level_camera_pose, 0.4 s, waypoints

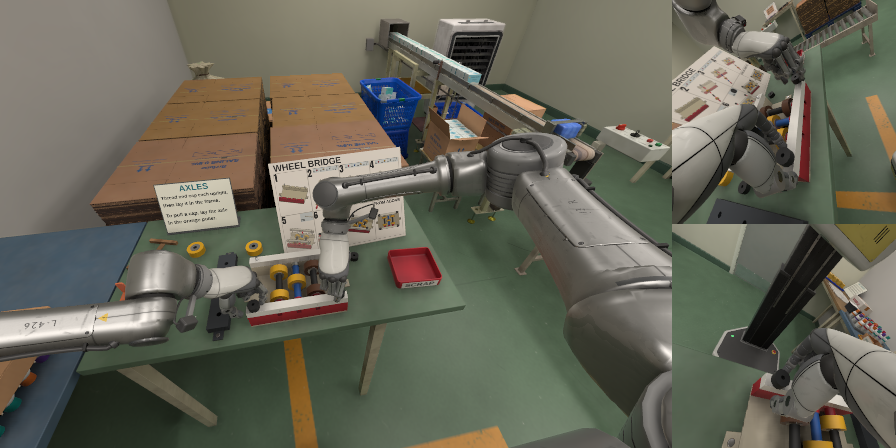R 8 574 376, 0 100 0, -12 0 -99, 21, tips 15 27 134, 15 81 136, 7 47 80, -11 43 71. L -202 574 319, 1 100 0, -77 0 -64, 21, tips 15 -27 134, 17 -81 136, 7 -47 80, -11 -43 71. Base. Camera 664, 0 69 72, 100 0 0
R502644344500600500488500401021t500500500i500500500m500500500r500500500 L449644330501600500423500436021t500500500i500500500m500500500r500500500 B500500500

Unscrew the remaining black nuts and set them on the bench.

R505644342500600500488500401017t500499500i502493499 L449644334501600500424500436018t499501500i499508498m500500499
